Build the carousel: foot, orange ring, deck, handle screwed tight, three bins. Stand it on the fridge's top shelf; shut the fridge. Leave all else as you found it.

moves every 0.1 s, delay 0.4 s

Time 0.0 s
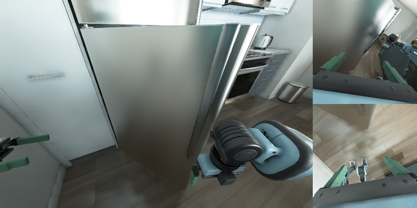C535 R547609287500600500600500509110e621570275 L412576300590519539543469415110e377602211 E494534

hold
E490498
E465492
E432484
E400476
E380472
E377471
E392475
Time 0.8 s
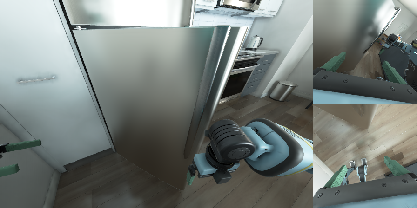C534 R542609291500600500599500517110e617571284 L407576293587519545549469419110e378602202 E490533

E423482
hold
hold
hold
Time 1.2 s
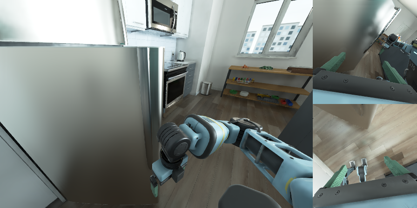C527 R508612302500600500579500561110e578573332 L388579240555519581582469451110e405604147 E462527

hold
hold
hold
hold
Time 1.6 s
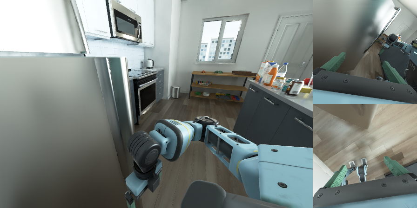C524 R493613302500600500565500576110e555574345 L387580217538519591590469469110e423605129 E450524

hold
B500498501
B500496502
B500494504
B499492505
B499490506
B499489507
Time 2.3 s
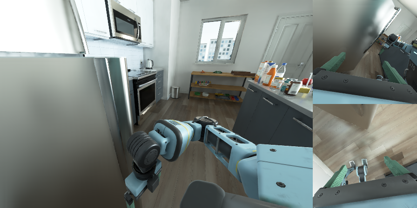C524 R493613302500600500565500576110e555574345 L387580217538519591590469469110e424606129 E450524

B500487509
B500485510
B499482511
B499481512
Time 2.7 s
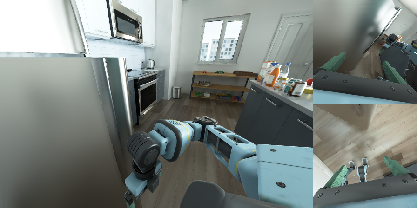C524 R493613302500600500565500576110e555574345 L387580217538519591590469469110e423606129 E450524

B499479514
B499478515
B499476515
B499474516
